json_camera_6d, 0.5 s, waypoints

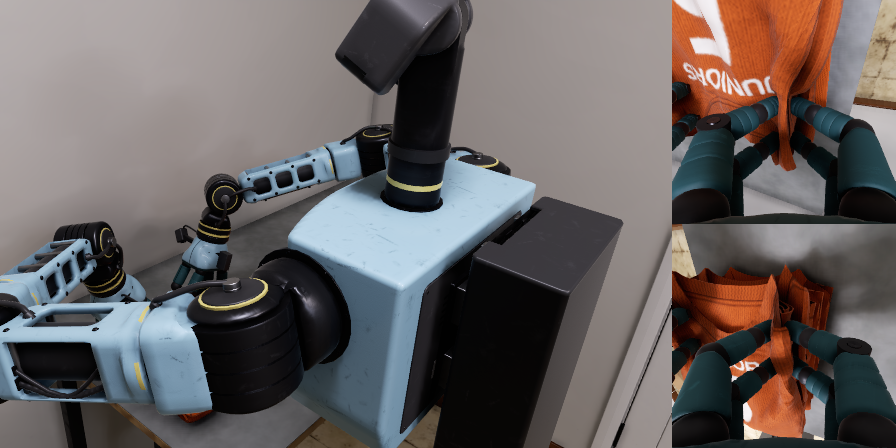R -266 153 1096, -28 94 18, 55 0 84, 0, tips 19 -10 129, 19 6 128, -19 8 128, -19 -9 129. L -342 193 1005, 13 73 67, -60 59 -54, 2, tips 18 11 129, 19 -8 129, -19 -8 129, -19 11 130. Base. Camera 747, 8 -89 -45
{"right": {"position": [-0.266, 0.153, 1.096], "rotation": [-0.789, -0.332, 0.517, 0.549, -0.002, 0.836], "gripper": 0.000, "thumb": [0.019, -0.010, 0.129], "index": [0.019, 0.006, 0.128], "middle": [-0.019, 0.008, 0.128], "ring": [-0.019, -0.009, 0.129]}, "left": {"position": [-0.342, 0.193, 1.005], "rotation": [0.792, 0.330, -0.513, -0.597, 0.594, -0.539], "gripper": 0.002, "thumb": [0.018, 0.011, 0.129], "index": [0.019, -0.008, 0.129], "middle": [-0.019, -0.008, 0.129], "ring": [-0.019, 0.011, 0.130]}, "base": [0.000, 0.000, 0.000]}

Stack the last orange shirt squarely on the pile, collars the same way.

{"right": {"position": [-0.262, 0.151, 1.100], "rotation": [-0.789, -0.335, 0.516, 0.559, -0.043, 0.828], "gripper": 0.012, "thumb": [0.019, -0.018, 0.131], "index": [0.019, 0.018, 0.131], "middle": [-0.019, 0.018, 0.132], "ring": [-0.019, -0.018, 0.131]}, "left": {"position": [-0.348, 0.195, 0.999], "rotation": [0.791, 0.331, -0.514, -0.602, 0.565, -0.564], "gripper": 0.012, "thumb": [0.018, 0.018, 0.131], "index": [0.019, -0.018, 0.131], "middle": [-0.019, -0.018, 0.131], "ring": [-0.019, 0.018, 0.131]}, "base": [0.000, 0.000, 0.000]}
